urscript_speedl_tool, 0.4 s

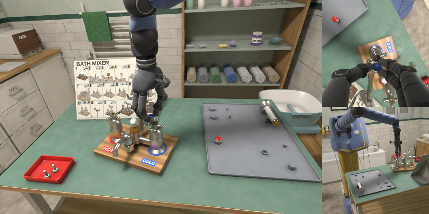R -54 372 540, 0 100 1, -72 0 -69, 13, tips 0 -19 176, 15 17 178, -15 17 178. Base. Camera 552, -3 54 84, 100 6 0

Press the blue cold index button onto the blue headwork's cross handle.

speedl(in_tool([0.014, -0.002, 0.002, 0.00, 0.00, 0.00]), a=5)
rq_move(255)
set_thumb([0.000, 0.000, 0.000])
set_index([0.000, 0.000, 0.000])
set_middle([0.000, 0.000, 0.000])
set_base([0.000, 0.000, 0.000])
